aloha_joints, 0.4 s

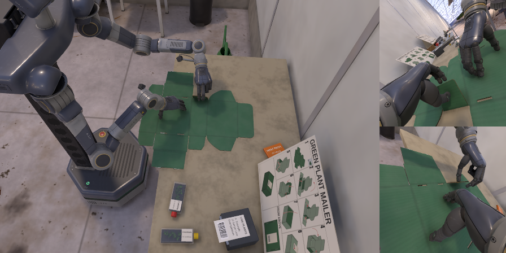R joints 30 32 -70 102 28 -72 8, 450 6 16, 1 5 -100, 75 66 4, 96, tips 16 -11 122, 21 106 124, 4 105 126, -13 107 122, -28 104 102. L joints 25 50 -41 54 90 -77 -77, 589 80 57, 8 -42 -90, -17 89 -43, 30, tips 16 -24 123, 24 -69 124, 6 -70 124, -10 -41 60, -22 -40 54. Torso joints 532. Base. Camera 592 -809 1119, -3 55 -83, 100 8 1
[0.439, 0.879, -0.712, 0.940, 1.578, -1.344, -1.343, 0.32, 0.016, -0.024, 0.123, 0.024, -0.069, 0.124, 0.006, -0.070, 0.124, -0.010, -0.041, 0.060, -0.022, -0.040, 0.054, 0.527, 0.551, -1.216, 1.787, 0.492, -1.259, 0.144, 1.00, 0.016, -0.011, 0.122, 0.021, 0.106, 0.124, 0.004, 0.105, 0.126, -0.013, 0.107, 0.122, -0.028, 0.104, 0.102, 0.532, 0.000, 0.000, 0.000]

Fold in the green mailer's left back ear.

[0.422, 1.031, -0.814, 0.870, 1.477, -1.492, -1.331, 0.22, 0.015, -0.027, 0.124, 0.024, -0.065, 0.125, 0.006, -0.066, 0.125, -0.010, -0.040, 0.066, -0.021, -0.039, 0.060, 0.519, 0.551, -1.218, 1.746, 0.503, -1.258, 0.139, 1.00, 0.016, -0.007, 0.123, 0.021, 0.106, 0.124, 0.003, 0.109, 0.127, -0.013, 0.107, 0.122, -0.028, 0.104, 0.102, 0.531, 0.000, 0.000, 0.000]
